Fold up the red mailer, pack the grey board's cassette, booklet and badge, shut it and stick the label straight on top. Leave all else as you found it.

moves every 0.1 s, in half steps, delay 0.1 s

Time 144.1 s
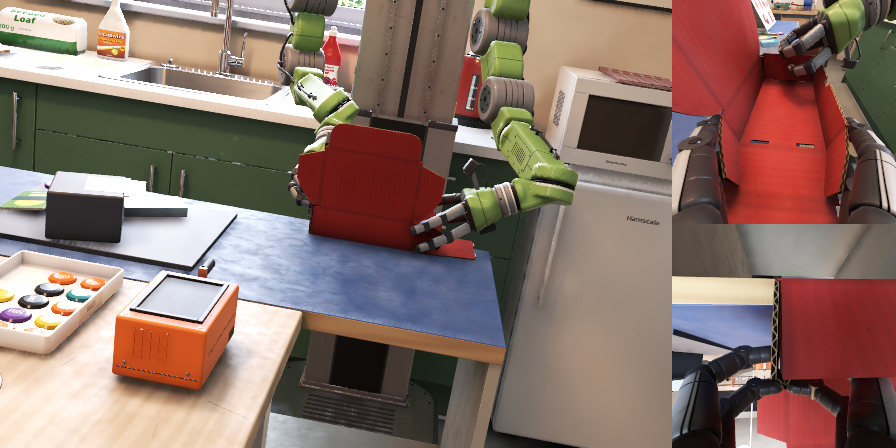C516 R506597609496553415600500495016t519485629i518517628m482510628r482491629e485552735 L552601609411545503504500600126t518572647i518424647m482432649r482567649e595548678

Lt500502500i500502500m500495498r500506498
Ri500497499 Lm500495498r500506498
Lr500505498
hold
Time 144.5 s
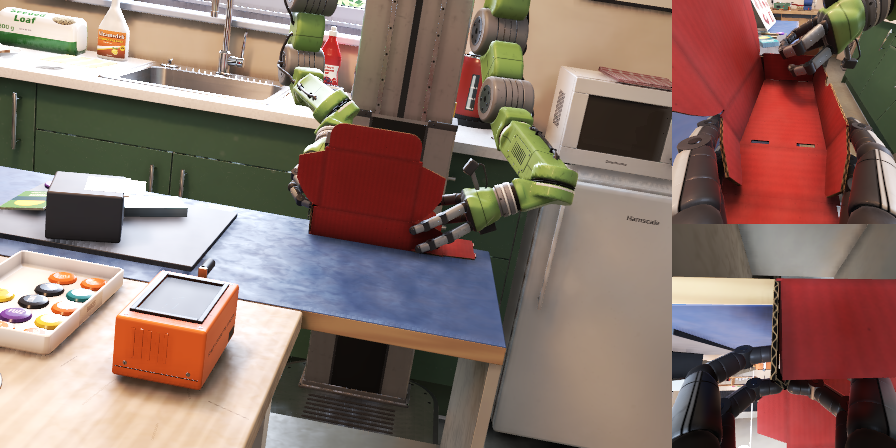C516 R506597609496553415600500495016t519486629i518517628m482510628r482491629e485552735 L552601609411545503504500600126t518574647i518426647m482428647r482572647e595548678

Ri500497499
Rt499502499
Rt499500501i500501502m500500503r500501502 Li500501500
R499500504500504500500i500503502m500498502r500503501
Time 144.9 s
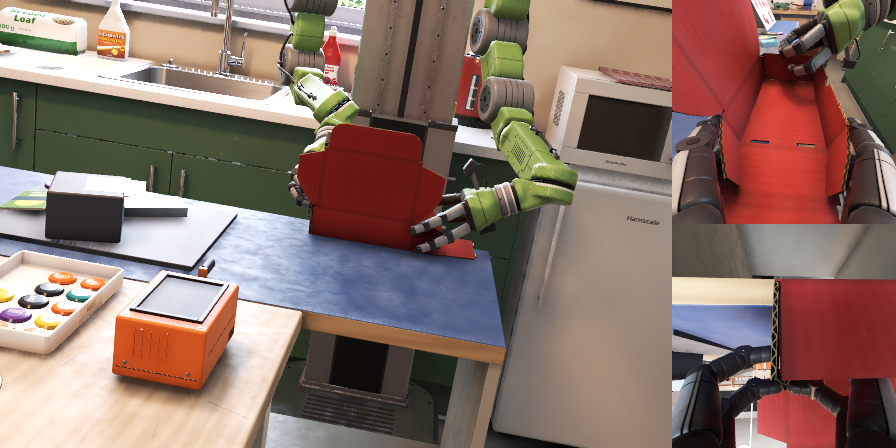C516 R506597609496553415600500495015t519486629i518517628m482510628r482491629e485552735 L552601609411545503504500600126t518574647i518426647m482427647r482574647e595548678

R497500505500508500500r500503501
Rm500496501r500504501
R500500502m500496500
Rt500505498i500493497m500494496r500506496
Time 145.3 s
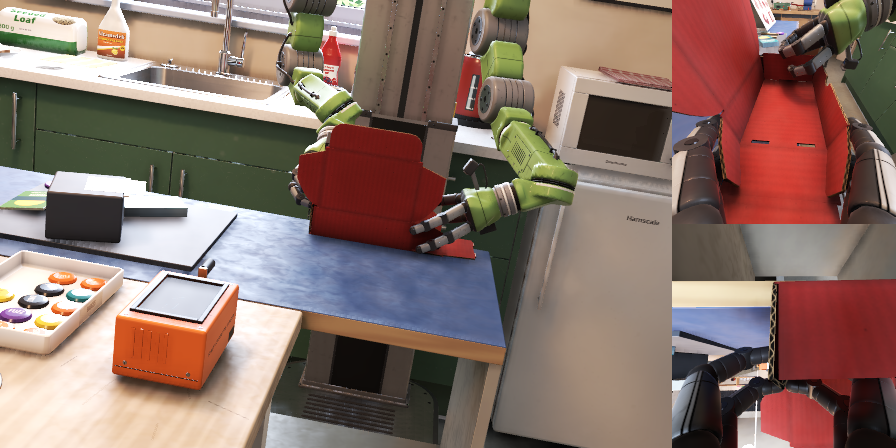C516 R505597609493553416600500492019t518486630i518520630m482508631r482494631e485552734 L552601609411545503504500600126t518574647i518426647m482427647r482574647e595548678

Rt500510495i500486494m500488491r500512491
Ri500485493m500488491r500512490 Li500501500
R499498502t500509496i500488495m500487492r500513492
R499498502500502500500i500492497
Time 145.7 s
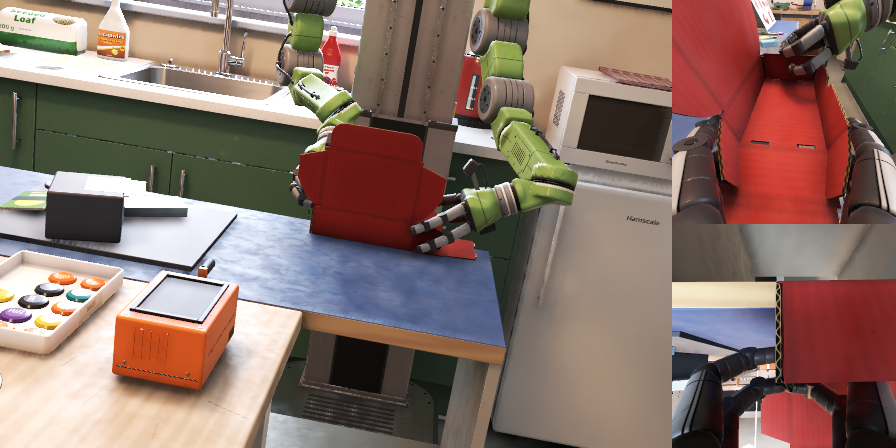C516 R505597609493553416600500492006t518491628i518513628m482506630r482495630e485552734 L552601609411545503504500600126t518574647i518425646m482427647r482574647e595548678

hold
Rt501506497i500491496m500486492r500514491
R500500502
Rt500507497r500515491 Lt500499500
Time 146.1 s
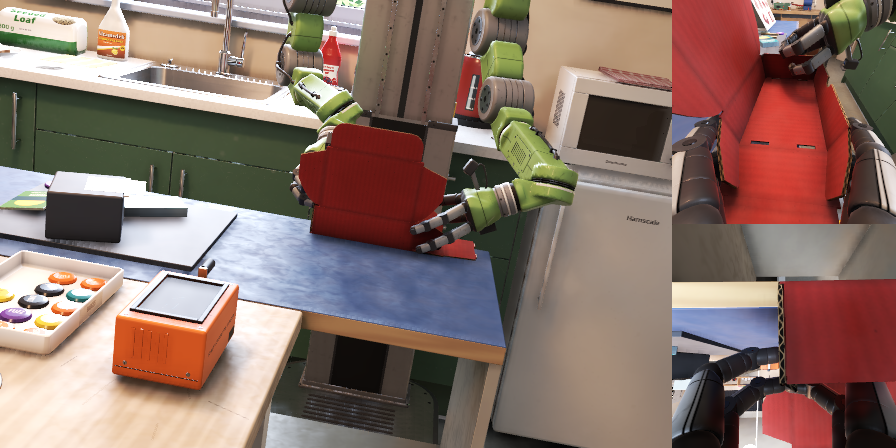C516 R505597610492553416600500491005t518492629i518513628m482506630r482495630e484552734 L552601609411545503504500600126t518574647i518426646m482427647r482574647e595548678

R500502502i500490495m500485491
Rt500509495i500487493m500482488r500518488
Rt500507496i500489495m500484490r500516490 Li500502501
R500502502m500485491r500515490
Rt500509495i500487493m500483489r500517488
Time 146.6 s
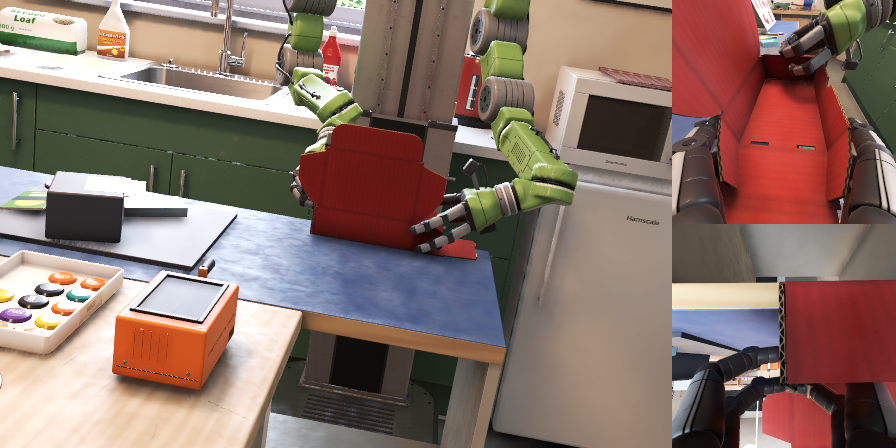C516 R505597610492553416600500491004t518493629i518513629m482506630r482496630e484552734 L552601609411545503504500600126t518574646i518425646m482427647r482574647e595548678

Rt500511493i500484490m500480486r500520485
R500504500t500513491i500481488m500478483r500523482
Rt500514490i500479486m500475481r500525480
Rt500516488i500476483m500473478r500527477 Li500503502
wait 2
R500510502
R500518502
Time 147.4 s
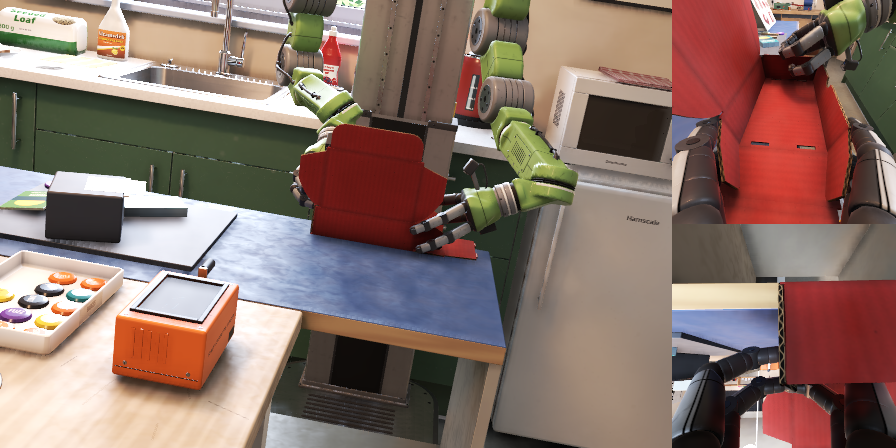C516 R505597610492553416600500491004t518493629i518513629m482505630r482496630e484552734 L552601609411545503504500600126t518574646i518425647m482427647r482574647e595548678

R499524502 Lt501499501i500504501
R499530502
R499536502
R499540502
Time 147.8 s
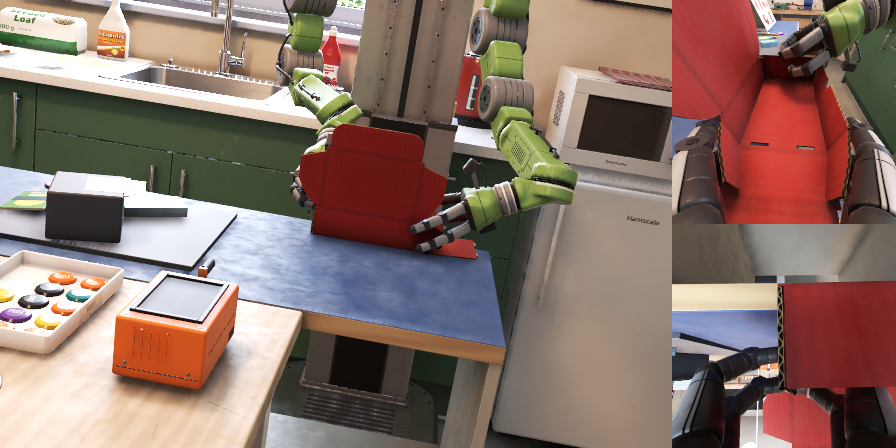C516 R505597609492552415600500491005t518492629i518512628m482505630r482496630e485552734 L552601609411545503504500600126t519574647i518425646m482427647r482574647e595547678

R499540502 Lt500499500
R497540503 Li500505502
Lt499499500
Lt499500500
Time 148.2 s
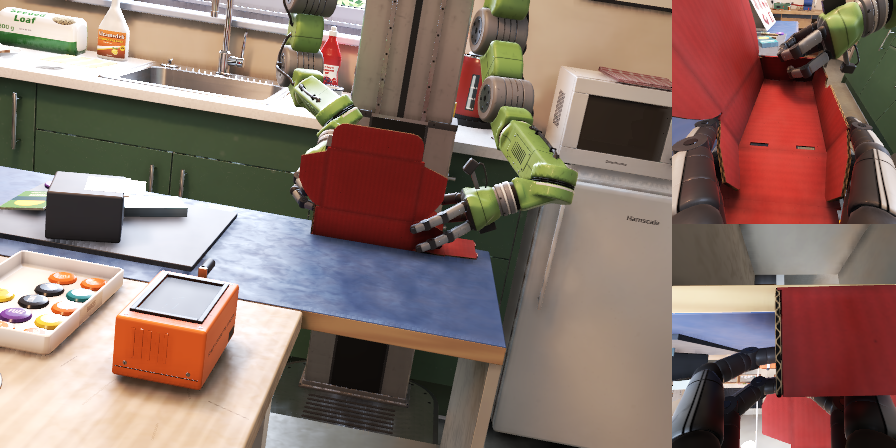C516 R506598609493551414600500491005t518491629i518512628m482506630r482496630e485552734 L552601609411545503504500600126t519573647i518425646m482427647r482574647e595548678

hold
Li500505502
hold
hold
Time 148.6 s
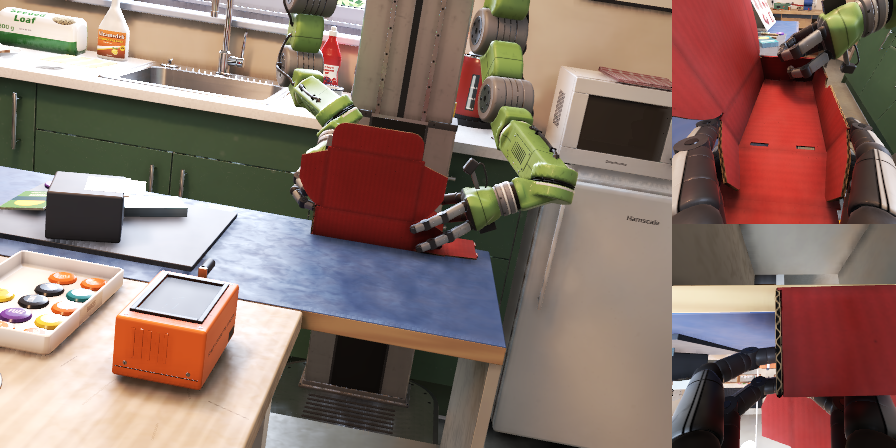C516 R506598609493551414600500491005t518491629i518512628m482506630r482496630e485552734 L552601609411545503504500600126t518574647i518426647m482427647r482574647e595548678

hold
R497528503t500513491i500482488m500478484r500522483 L525498494500506492500t500497500i500502501m500502500r500497500
R499520504t500505498i500493497m500492496r500509496 L551492492500512482500t500492500i500500499m500508500r500491500
R499516504t500499500i500500501m500499500r500501500 L568478490498508474500t500488500i500499500m500511500r500488500
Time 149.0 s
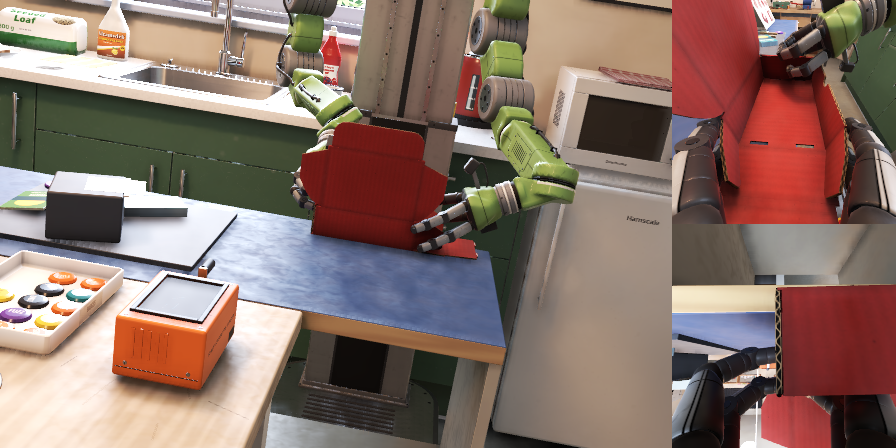C516 R506598609493552415600500491005t518491629i518512628m482505630r482496630e485552734 L556600609413549505506500600126t518572647i518428648m482428647r482572647e596546676

R499512504502500500500t500499500i500501500m500501500r500499500 L572464491496504468500t500490499i500498499m500511499r500489499
R499510504t500498500i500502500m500502500r500499500 L559456496492508467500t500492500m500510500r500489500
R499506504t500498500i500503500m500503501r500499500 L539456499487516470500t500494500m500511500r500488500
R497504505506500501500t500494500i500506500m500509501r500494500 L521466501480526476500t500495500m500511500r500487500
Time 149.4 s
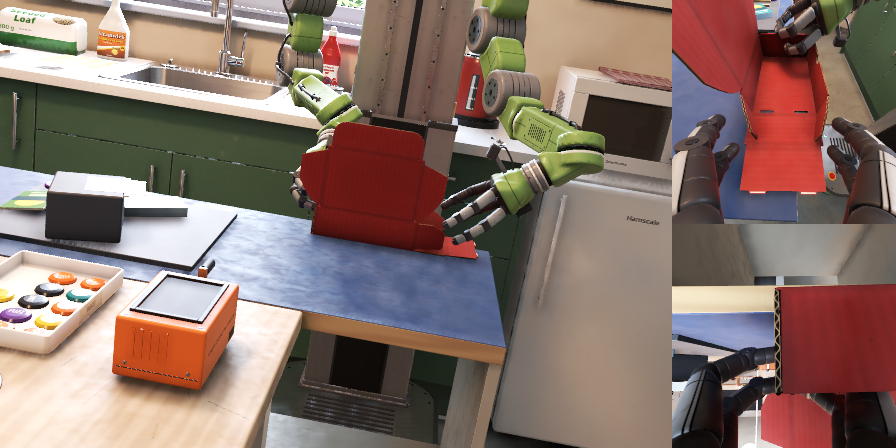C516 R506598610493552415600500491008t518489629i518513629m482506629r482493631e484552734 L570593608426567507512503599117t518559647i518426647m482441647r482558647e597542677

R499500502510500500500t500487501i500512501m500519501r500485500 L509478502477534481500t500495500m500511500r500488500
R500502498520502499500t501483501i500517502m500527500r500481499 L502484501475536481500t500495500m500509500r500495500
R501502496531502499500t501483503i500520509m500533501r500479501 L500486502473536482500t500495500m500504500r500496500
R502500493535500500500t500485508i500520516m500522509r500480509 L501484504473536482500t500494500m500503500
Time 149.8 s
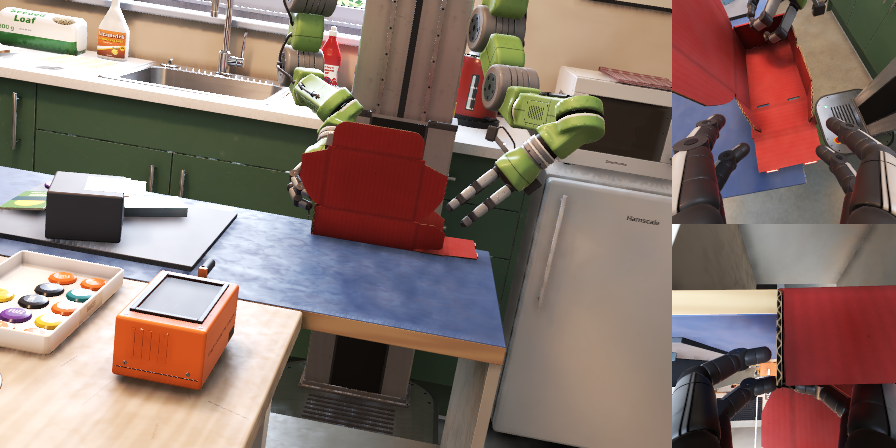C516 R506598610492562422600500490036t518475630i518526630m482525630r482479631e487552730 L572589608440579510537517591111t518553647i518426647m482454647r482546647e595541678

R505502495535500500500t500487512i500514514m500510511r500483512 L501484504475536483500t500494500
R503502495536502497500m500503511 L501484504475536483500t500494500
R502500493536502497500i500500501m500499506 L501486504473536482500t500500501i500511503m500509499r500490499
R502500493537500499500t500498501i500497497 L500488502473536482500t500505500i500502500m500501500r500499500
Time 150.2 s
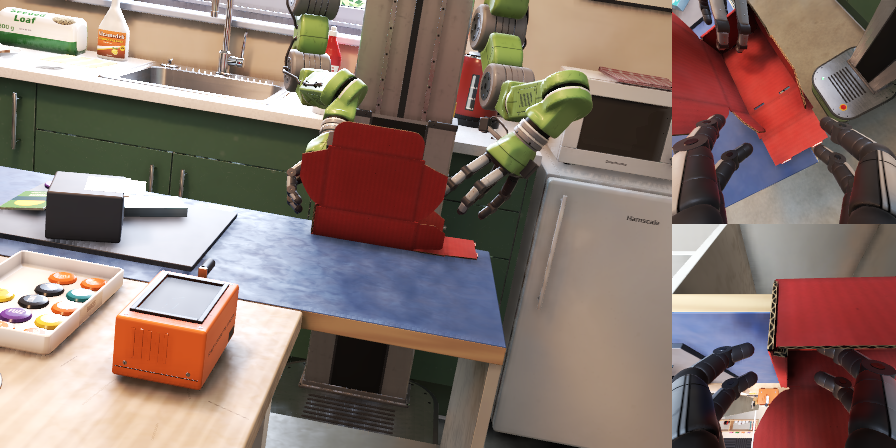C516 R506600609493580441600501490068t518459642i518544645m482542641r482459642e491553718 L573586608453588507563527573103t518546647i518426647m482455647r482545647e594542680

R502502493537500499500t500499500 L499490502475536483500t500502500i500506500r500501500
R502502493537502499500t500500499i500499498 L500492502475536483500i500508498
R502502493537502499500 L501494498475536483500i500510499
R502502493537502499500 L503496489478538487500t500497500i500510499
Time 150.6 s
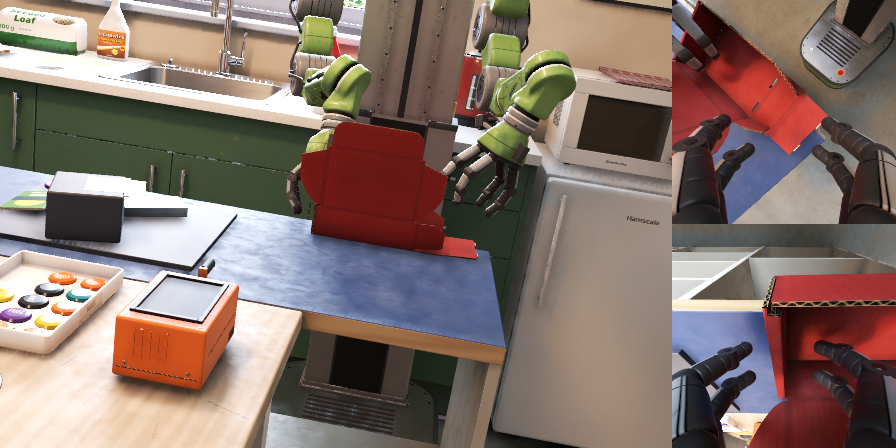C516 R507601608494593464599503490066t518459642i518541642m482541643r482458643e495552702 L573584608466594500583530546095t518548647i518437647m482457647r482543646e593544683

R501504494533502498500 L506500482481540488500t500497500i500511500
R501514496520500499500 L508508475483542490500i500512500
R500524500e502496483 L511514469485544489500t500498500i500512500e499520471
R499530504e500504500 L510514467485544489500t500497500i500507501m500508500r500492500e499512480
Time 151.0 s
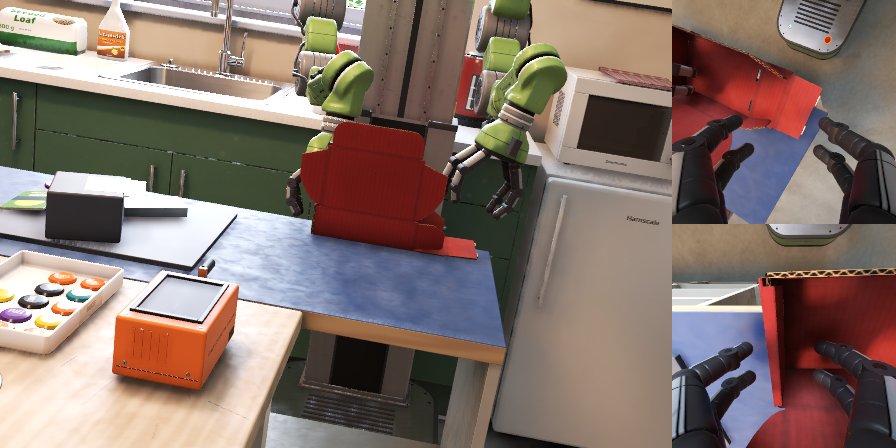C516 R507603607494598483599504491066t518459642i518541642m482541643r482458643e497550693 L575585603474596496595526514080t518546647i518450647m482456647r482544646e592547678

R499530504 L508512471485540489500t500487499i500518500m500521497r500479498
R497528505 L505508485490524494500t500501500i500501500m500500499r500499500
Ri500503504 L501504494t500503500i500499499m500493500r500507500
Ri500504505 Lr500513501
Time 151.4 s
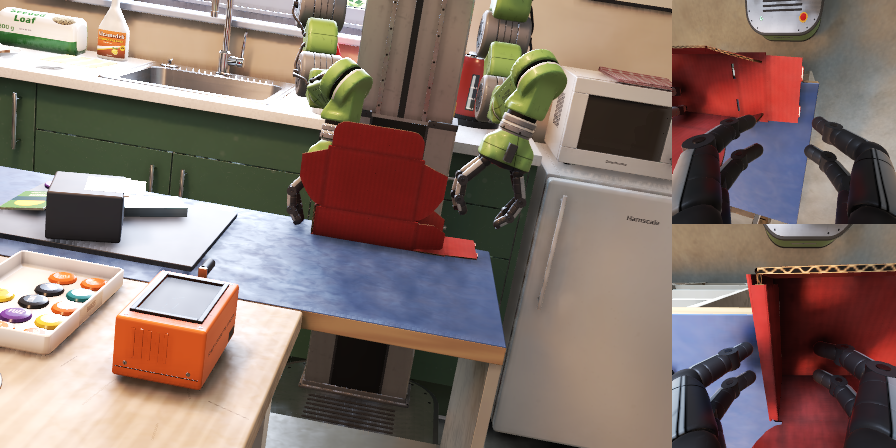C516 R508605606496598483600502491063t518459642i518538639m482541643r482459643e497550692 L577588598478597494597521489063t518540647i518461647m482466646r482534646e592547675

Ri500504506
Ri500505507 Li500499500m500497500
Ri500506507
L498500500
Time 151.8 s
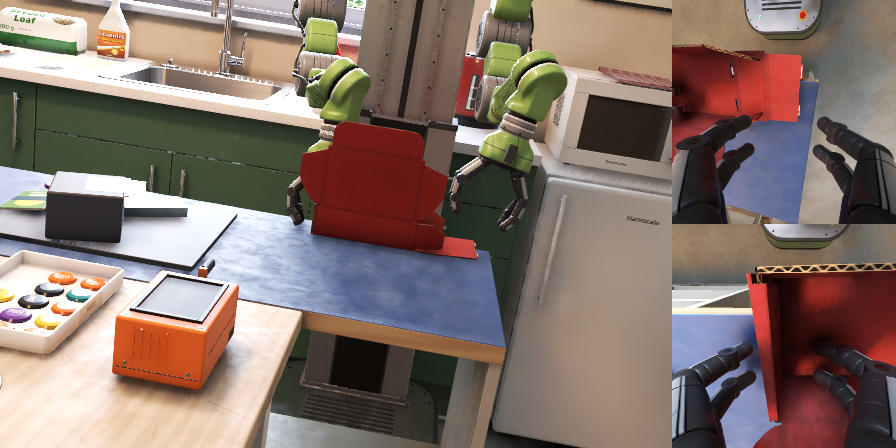C516 R508605606497599483600501491063t518459642i518538640m482541643r482459643e497550692 L577588598478597494597521489072t518544647i518456646m482456647r482544647e592547675

Ri500508506 L497498503
hold
Ri500509506
R495528505500502508500i500510505
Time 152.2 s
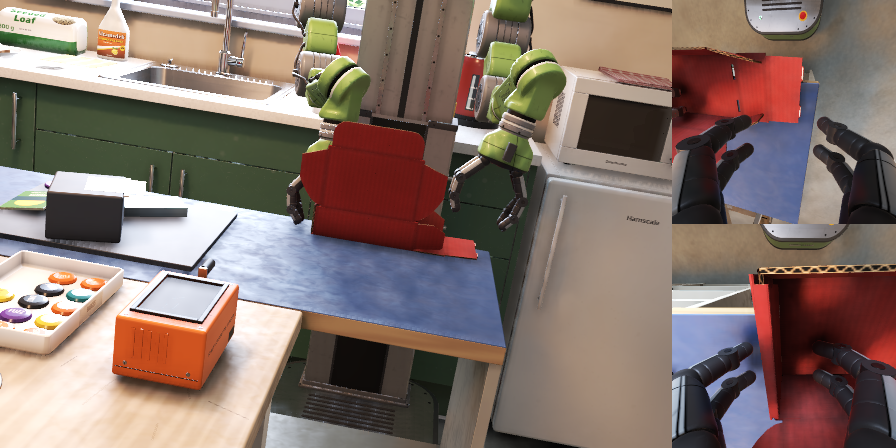C516 R508604606498599483600501491063t518459642i518538642m482541643r482459643e497550692 L577587598478597493597521489073t518544647i518456646m482456647r482544647e592547676

hold
Ri500511505 L496514493498500499500
Ri500512505 L488542482
L483560481498500499500
Ri500513505 L486562491501500494500
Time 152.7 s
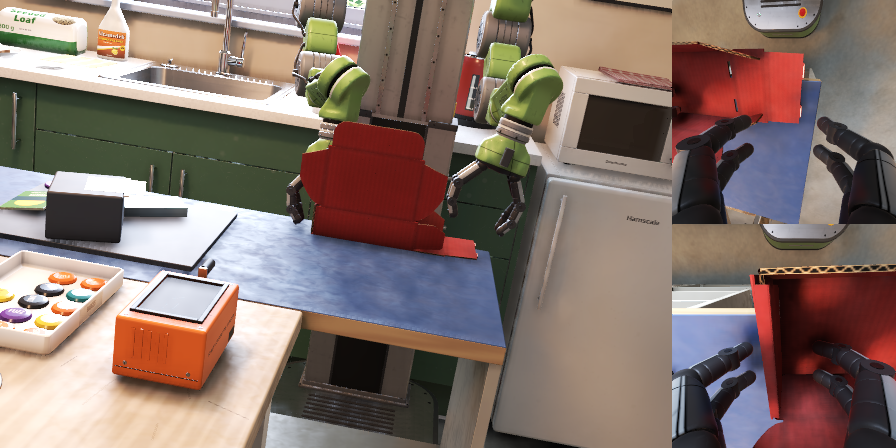C516 R508604606498599483600501491063t518459642i518538642m482541643r482459643e497550692 L575593596479597493597520489073t518544647i518456646m482456647r482544647e591550675

Ri500514505 L487548507
Ri500514504 L487526524
Ri500515504 L480508536499500502500
L465496535498500507500
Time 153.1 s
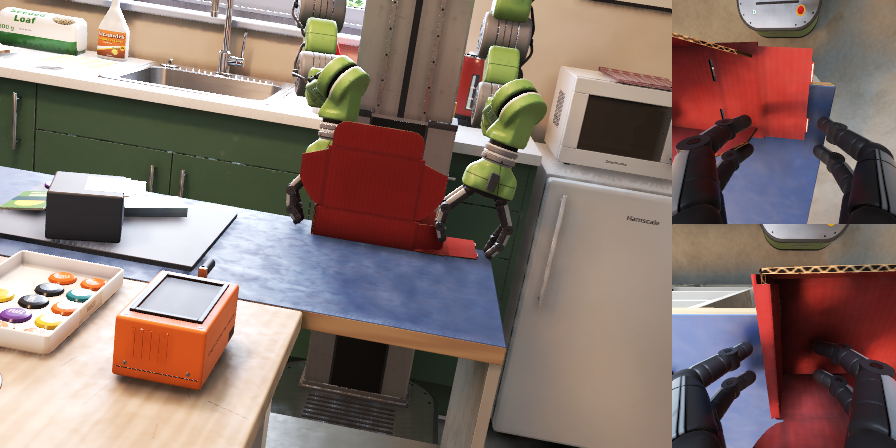C516 R508604606498599484600500491064t518459642i518539642m482541643r482459643e497550692 L572601599481598493598518489073t518545647i518456646m482456647r482544647e591552680

Ri500516504 L457494527498500511500
L454494513497502513500
Ri500517504 L457494502497502513500
L460498497498502509500m500498500
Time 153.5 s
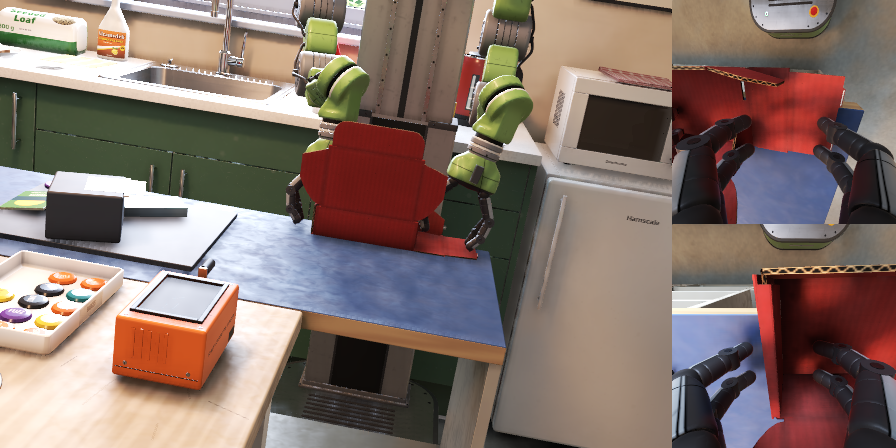C516 R508604606498599483600501491064t518459642i518539642m482541643r482459643e497550692 L563600605474596490596525488073t518545647i518456646m482457647r482544647e591552685

L465500492497500503500
Ri500518503 L466502486495500495500m500497500
L473504480496498491500
Ri500519503 L483504481498498492500m500496500
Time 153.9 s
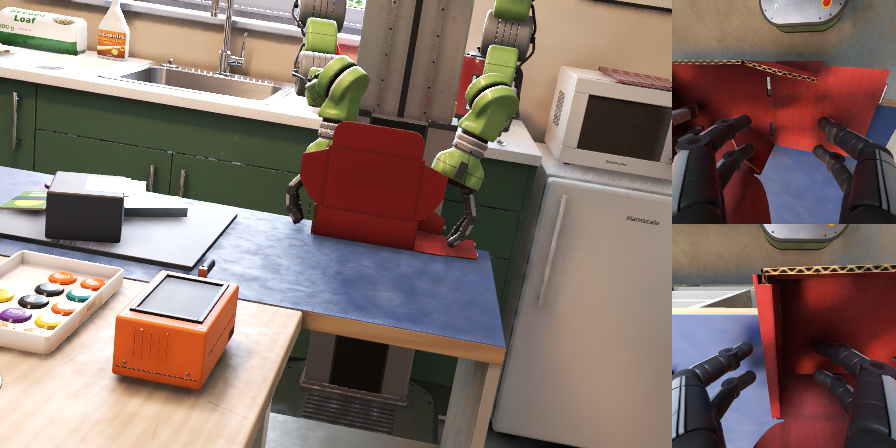C516 R508604606498599483600501491064t518459642i518539642m482541643r482459643e497550692 L555600603474596488596525487073t518545647i518456646m482457647r482544647e589552683

L505498495501500494500
L536490520504500493500
L560478543506498492500
Ri500518503 L567466558506498490500
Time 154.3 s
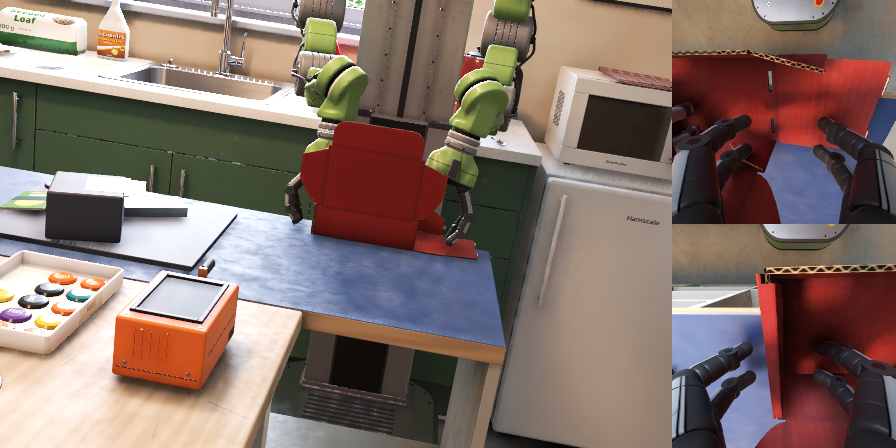C516 R507604606498599484600500491065t518459642i518540642m482541643r482459643e497550692 L559598605479597489597519488073t518545647i518456646m482454647r482544647e590552686

L565468558504498493500m500502500
L561484549503500495500
L549510533500500498500
Ri500519503 L526540514494500499500
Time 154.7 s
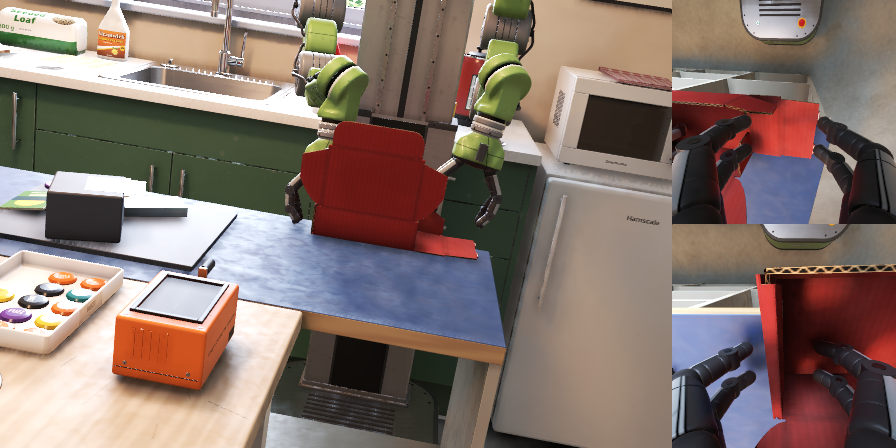C516 R507604606498599483600501491065t518459642i518540642m482541643r482459643e497550692 L573593617483598490598515489073t518545647i518456646m482455647r482544647e593551698

L504548493492500500500
L491530471492500502500
L477510462498502507500
L461500466503502512500
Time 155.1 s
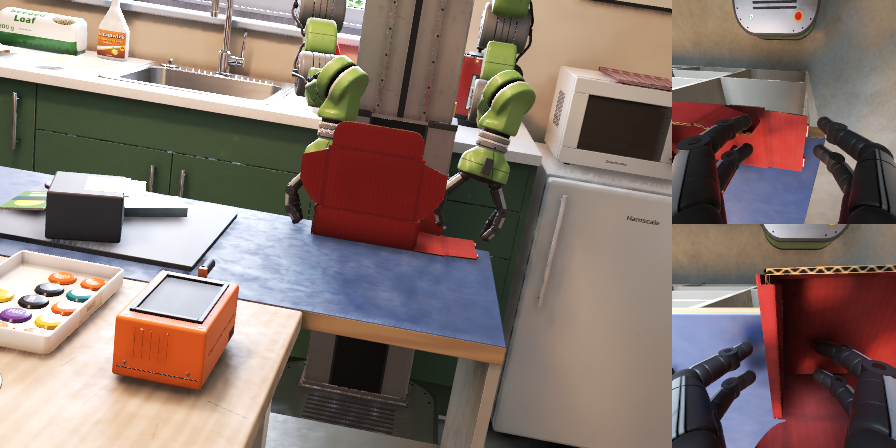C516 R507604606498599483600501491065t518459642i518540642m482541643r482459643e497550692 L573600614482597485598516488072t518545647i518456647m482455647r482544647e593553697

L452494472506502515500
L455490484507502513500i500498500
L462492495508500508500
Ri500520503 L466496502508500506500i500497500
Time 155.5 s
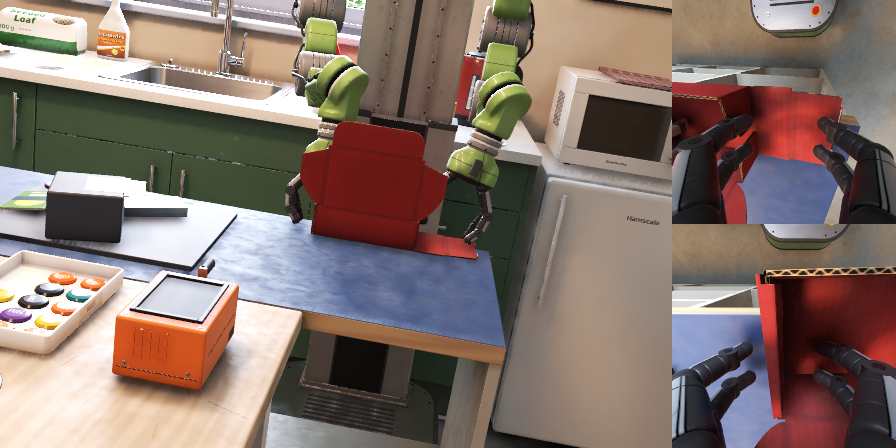C516 R507604606498599483600501491065t518459642i518540642m482541643r482459643e497550692 L563599610473596490596526488071t518545647i518457647m482456647r482544647e592552691

L467502508507500502500
L469506518507500494500
L477506522508500490500i500497500
L486506518506500490500i500497500
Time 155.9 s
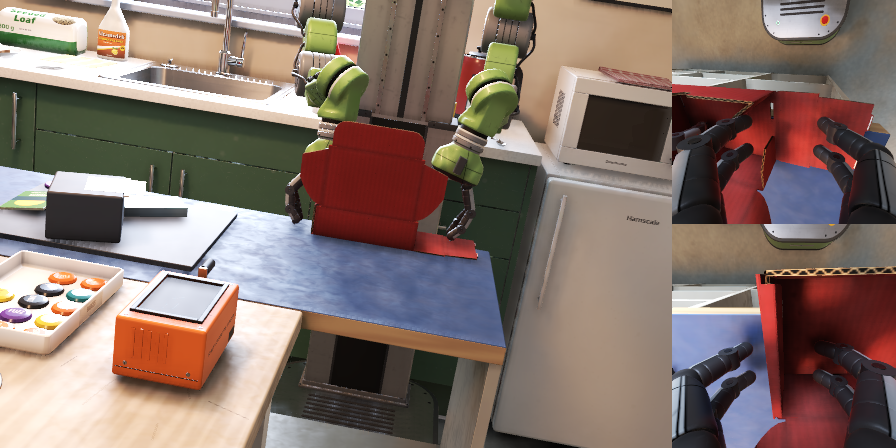C516 R507604606498599483600501491065t518459642i518540642m482541643r482459643e497550692 L556599614474596494596525489072t518545647i518456647m482456647r482544647e591551690

L494504510505500495500
hold
Ri500520502 L502502500
hold
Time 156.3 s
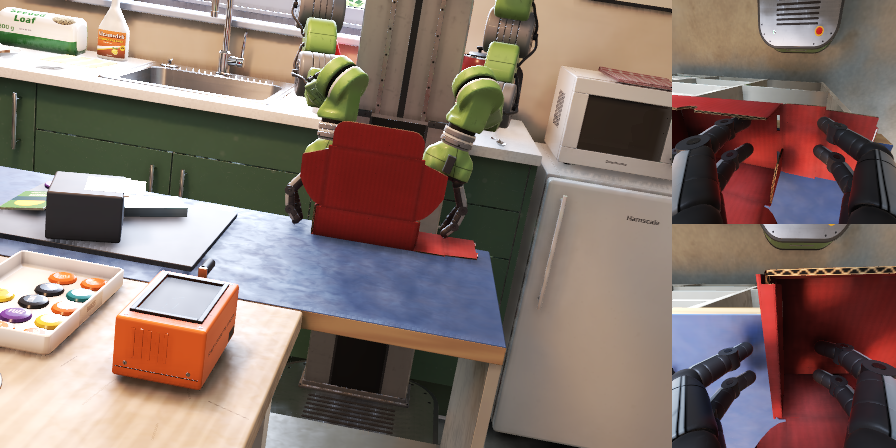C516 R507604606498599483600501491065t518459642i518540642m482541643r482459643e497550692 L555599616478597497597522490073t518545647i518455647m482456647r482544647e591551690

Li500499500
L504490493t500495494i500505495m500505493r500495493
Ri500520503 L512468483504500499500t500491490i500511488m500511486r500490486
L534462479509500502500t500488485i500513485m500511485r500489485
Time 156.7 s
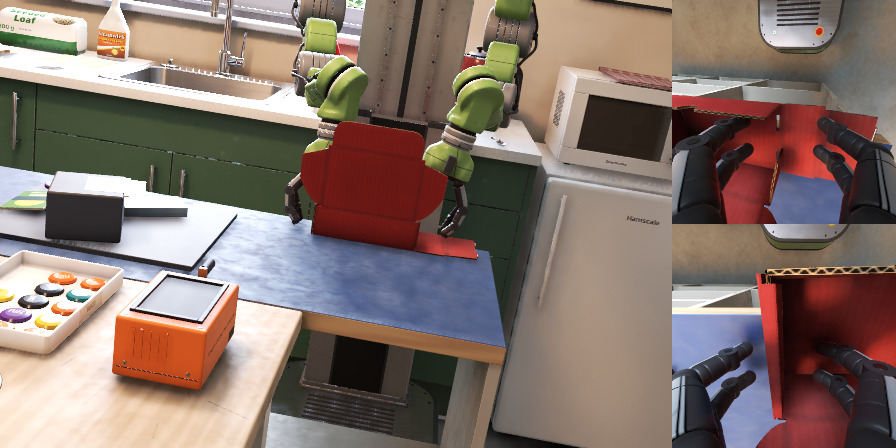C516 R507604606498599483600501491066t518459642i518541642m482541643r482459643e497550692 L556598615478597497597522490068t518542644i518458645m482459644r482541644e591550688

L567482488509500504500t500490493i500506499m500505500r500496500
L587506502506500507500t500491499i500512499m500511500r500489500
Ri500519503 L584526515502500510500t500506505i500500497m500501497r500500497
L564542528502500510500t500504499
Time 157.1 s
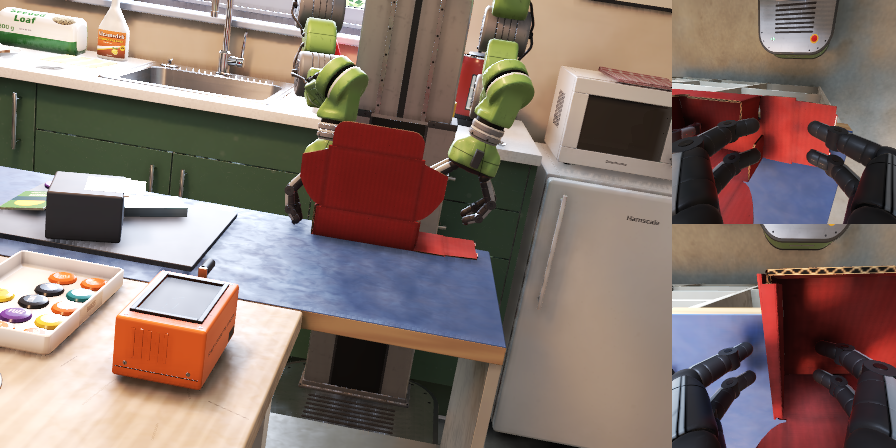C516 R507604606498599483600501491066t518459642i518541642m482541643r482459643e497550692 L570595614473596502596527491042t518529636i518471638m482471637r482530637e592549689

L538552540502500508500t500502494i500496494r500504495
L516558539499500506500t500493493i500505497m500505497r500494497
L501560522t500500498i500499499m500499500r500500499
L487550505500500502500t500501500i500499500r500501500
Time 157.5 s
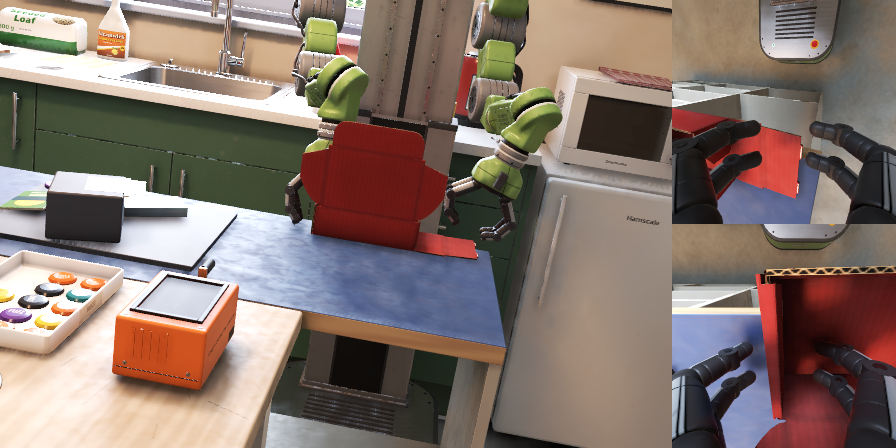C516 R507604606498599483600501491066t518459642i518541642m482541643r482459643e497550692 L577606622467594503594533491043t518530631i518471631m482471630r482529630e592552697

Ri500519503 L467526498t500502499
L460498497t500500499m500498500
L467474502m500498501
L475450498
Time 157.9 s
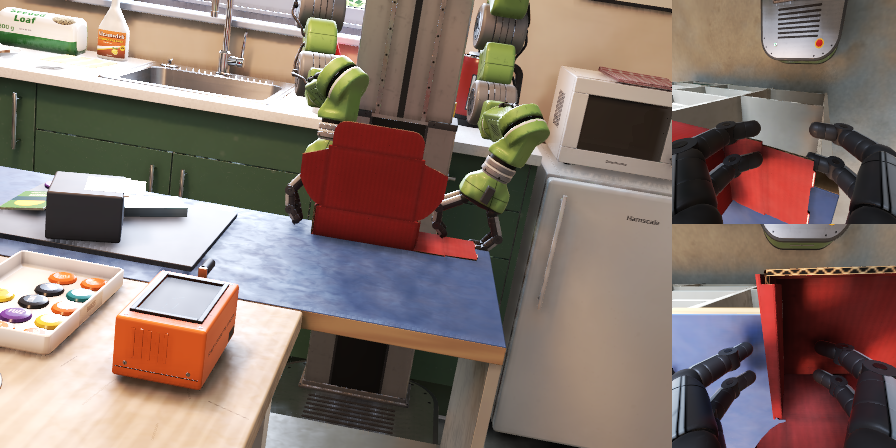C516 R507604606498599483600501491065t518459642i518541642m482541643r482459643e497550692 L571609623467594503594533491047t518532631i518469631m482469631r482532631e592552698

L477432497
L468424495
L450426496
L434436497501500498500
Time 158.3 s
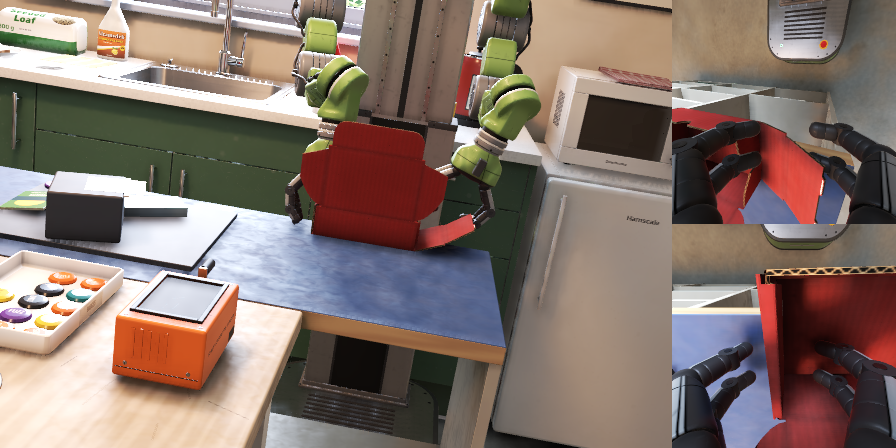C516 R507604606498599483600501491065t518459642i518541642m482541643r482459643e497550692 L564595623467594502594533492047t518532631i518469631m482468631r482533631e593548696

Ri500518503 L420450501501500496500r500498499
L415470504501502496500e492494473
L421490505501502494500r500497499e488500476
L440484498501500494500r500497499e485494473
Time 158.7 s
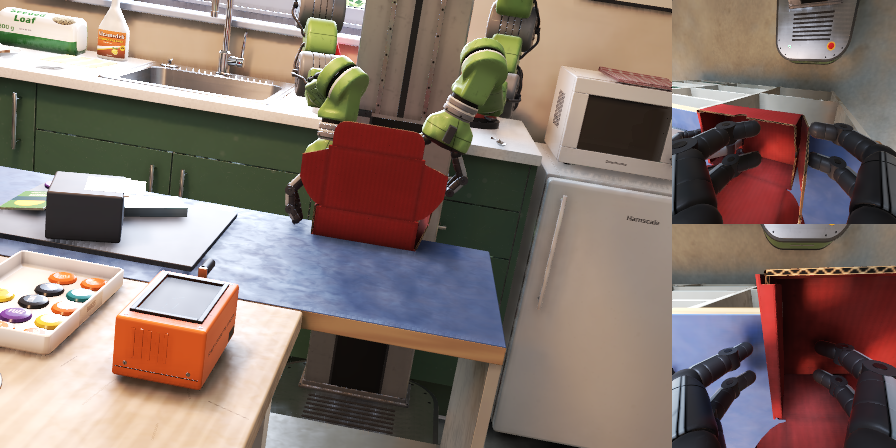C516 R507604606498599483600501491066t518459642i518541642m482541643r482459643e497551692 L547586624471596502595529491047t518532631i518469631m482468631r482533631e591546691

Re502506508 L472448484501500496500e484478467
L495436481500500498500
L503462487
Lr500499500
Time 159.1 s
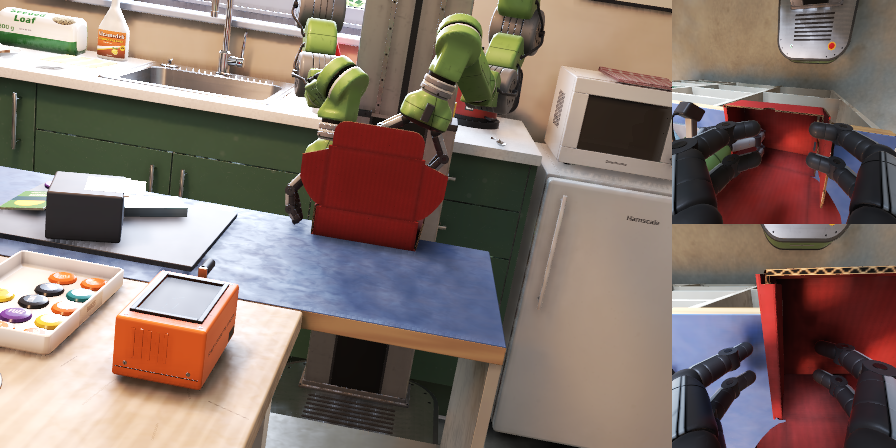C516 R507604606498599483600501491066t518459642i518541642m482541643r482459643e497551692 L541576622475597501596525491047t518532631i518469631m482468631r482531630e588542686

Ri500518504 Lr500501501
hold
Ri500517504 Lr500501500
hold
L503502495
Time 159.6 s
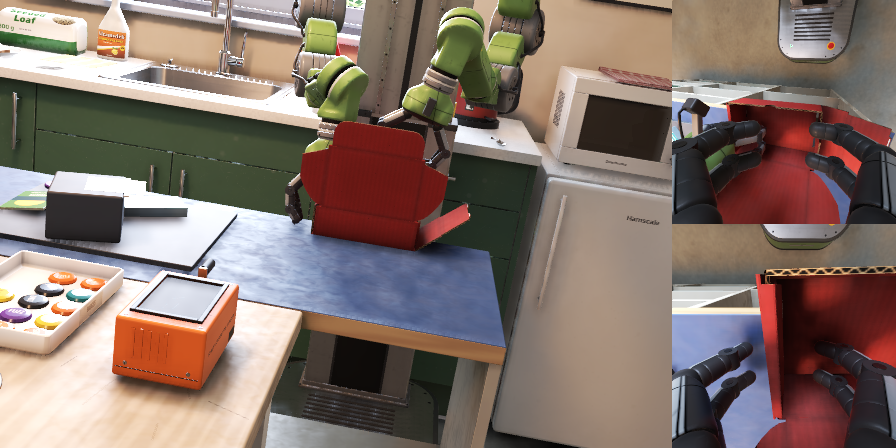C516 R507604606498599483600501491065t518459642i518540642m482541643r482459643e497551692 L542575622475597502596525491047t518532631i518469631m482468631r482531631e588542686

hold
L501502496
hold
hold
L527506492
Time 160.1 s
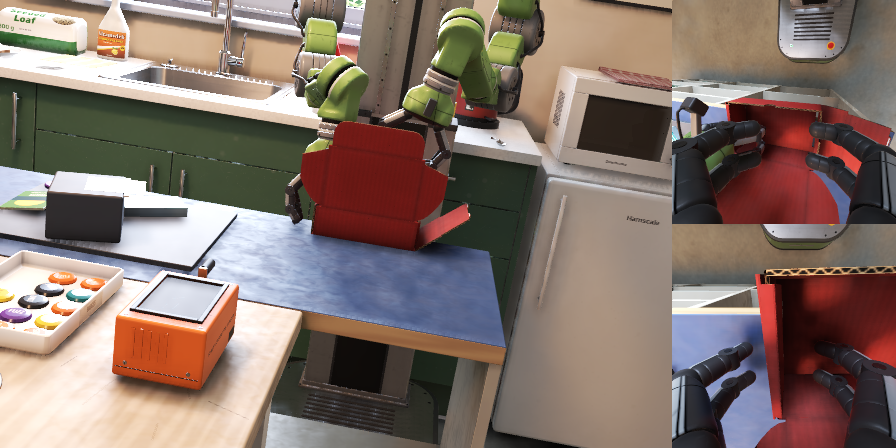C516 R507604606498599483600501491065t518459642i518540642m482541643r482459643e497551692 L542576622475597502596525491047t518532631i518469631m482468631r482531630e588542685

L554512485
Ri500518503 L564514483
L564514483
L558514484
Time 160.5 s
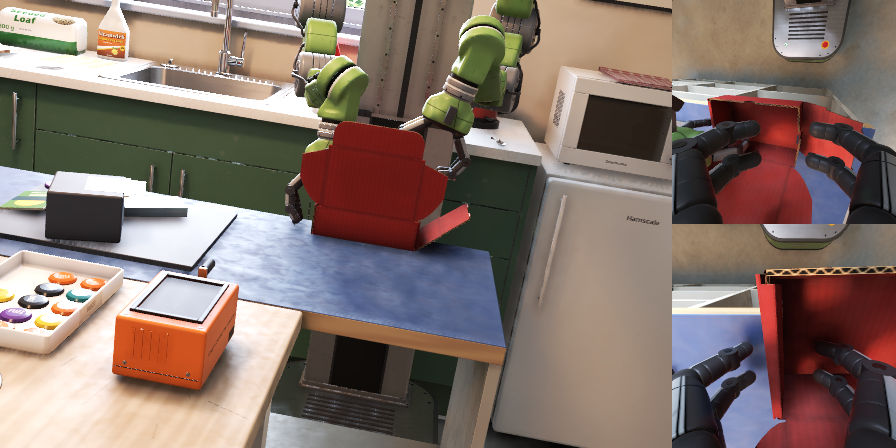C516 R507604606498599483600501491065t518459642i518540642m482541643r482459643e497551692 L554578619474597502596526491047t518532631i518469631m482468631r482531630e590543687

L554516485500500500500
L552518485500500502500
L554520485
L570528485500500502500
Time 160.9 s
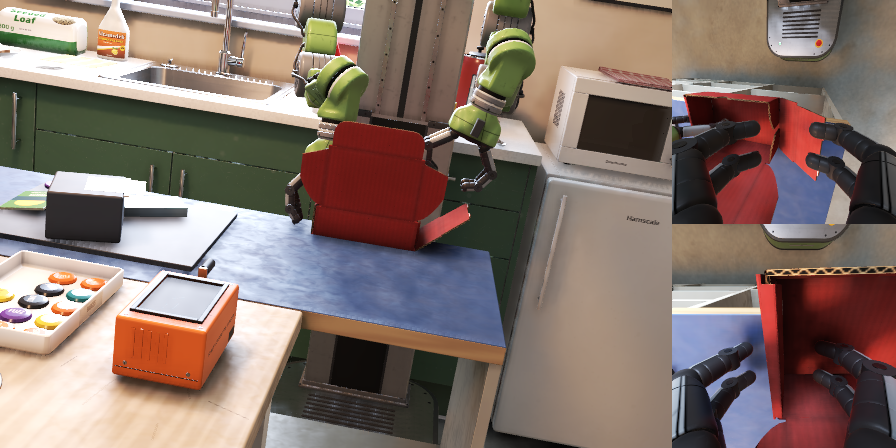C516 R507604606498599483600501491066t518459642i518541642m482541643r482459643e497551692 L566582616473596502596527491047t518532631i518469631m482468631r482531630e592544687

L589540485501500504500
Re502504508 L591552486501500506500e510526491
L579564487501500506500
L549570490499500506500
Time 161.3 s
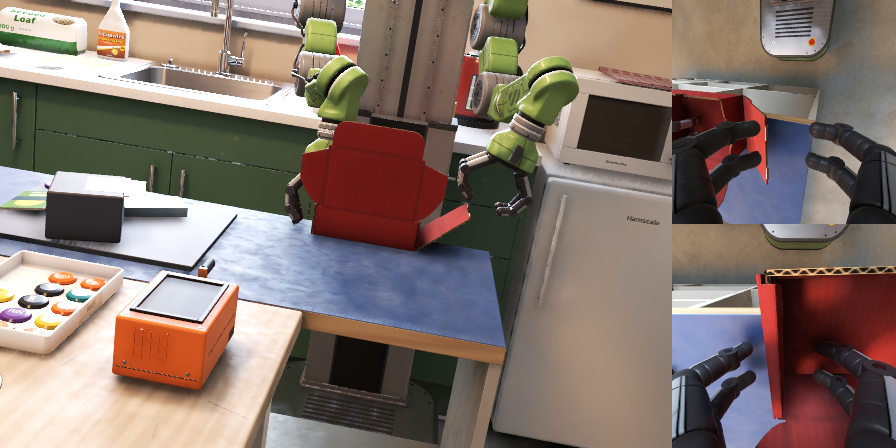C516 R507604606498599483600501491065t518459642i518541642m482541643r482459643e497550692 L584592613468595503594532491047t518532631i518469631m482468631r482531630e594548685

L515568494500500508500
L469542499499498513500
L434508499498498519500
L421484496495498522500
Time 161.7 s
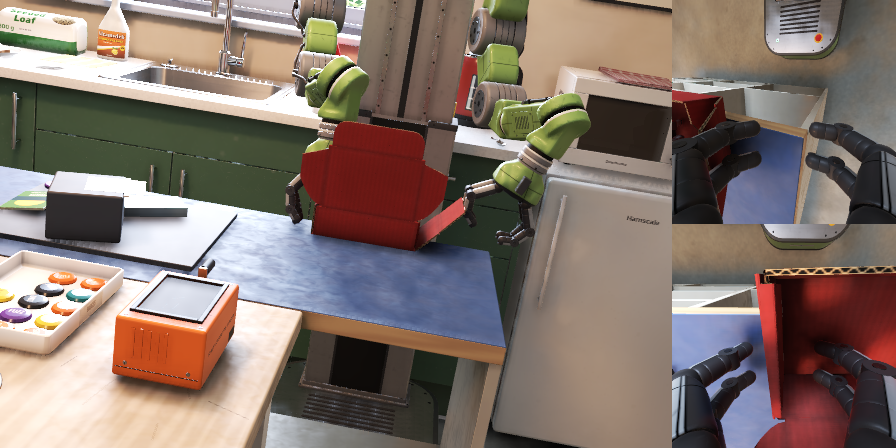C516 R507604606498599483600501491065t518459642i518540642m482541643r482459643e497550692 L579601613458591503590542492047t518532631i518469631m482468631r482531630e594552687

L420474493493496522500
L423476490491492521500
L427484487488490517500i500499500
L431494488486490512500
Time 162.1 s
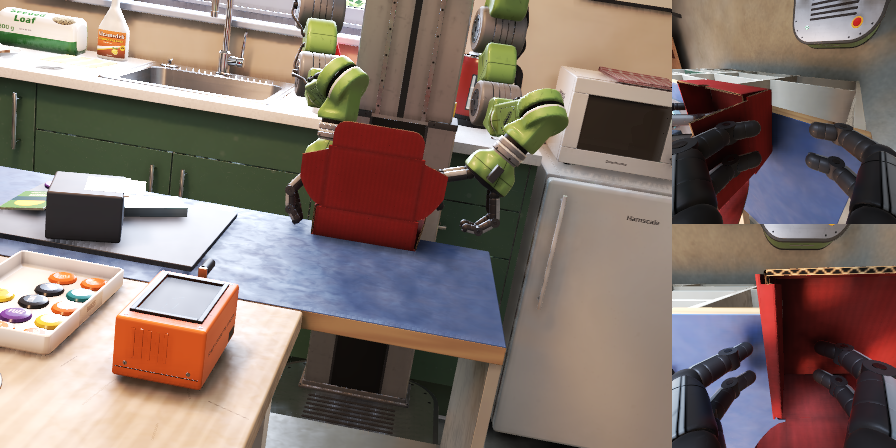C516 R507604606498599483600501491065t518459642i518540642m482541643r482459643e497550692 L562596611445584494584554493047t518532631i518469631m482468631r482531630e593552691

L438500488484490504500
L447504492486492491500
L456506498485492479500i500496502
L468512497485492471500i500493504
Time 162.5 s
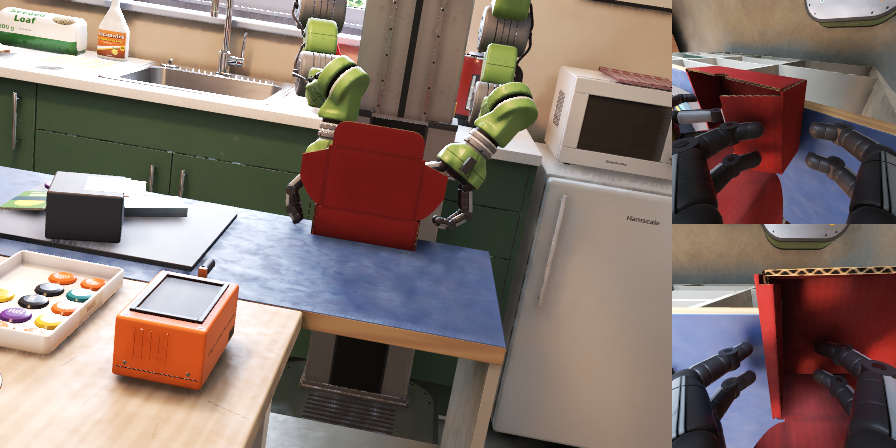C516 R507604606498599483600501491065t518459642i518540642m482541643r482459643e497550692 L550595610451585482587548492044t518532631i518471628m482468631r482531630e593553696

L483516496488494466500i500494503
L493516496489496464500
L497516497489498464500i500497502
L503518497491500463500i500499501
